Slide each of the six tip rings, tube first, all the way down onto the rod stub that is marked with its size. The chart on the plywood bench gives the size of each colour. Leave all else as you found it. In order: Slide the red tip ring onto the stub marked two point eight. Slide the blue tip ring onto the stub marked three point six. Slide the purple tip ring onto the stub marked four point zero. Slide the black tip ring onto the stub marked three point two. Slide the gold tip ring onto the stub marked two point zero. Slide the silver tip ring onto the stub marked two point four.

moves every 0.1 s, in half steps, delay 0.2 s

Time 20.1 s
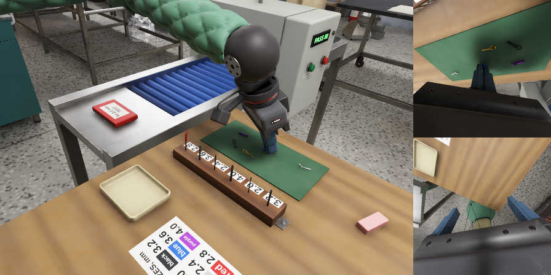C536 R432537288500600500491500400110e374502179 L537586365533594509475499597003e430519450

L498496502498500498510
L498496502498500498505
L498498502500500500500
hold
hold
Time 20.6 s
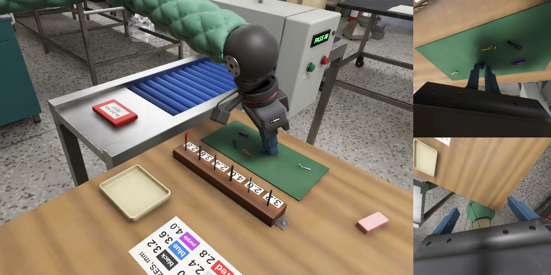C536 R432537288500600500491500400110e374502179 L537586365533594508475500597007e430519450

hold
hold
hold
L498496502500500500493
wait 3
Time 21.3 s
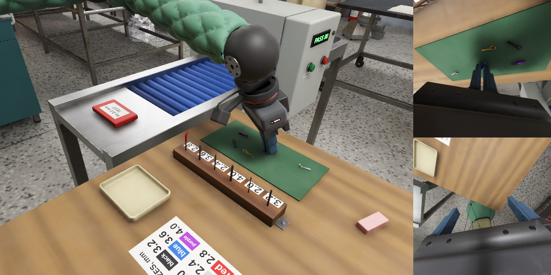C536 R432537288500600500491500400110e374502179 L537586365533594509475500597007e430519450

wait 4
L496482502
L496462500
L496428500498504502500
L494404498498510506500e501472484
